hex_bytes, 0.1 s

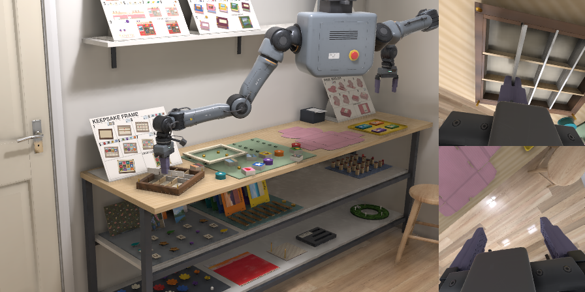R 911 605 3157, 0 100 0, 96 0 28, 94. L -226 830 2426, 4 100 -1, 39 0 92, 3. Base. Camera 908, 0 28 96, 100 -1 0

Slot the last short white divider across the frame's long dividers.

80080080080080080000080080880D800800800FF0800800800
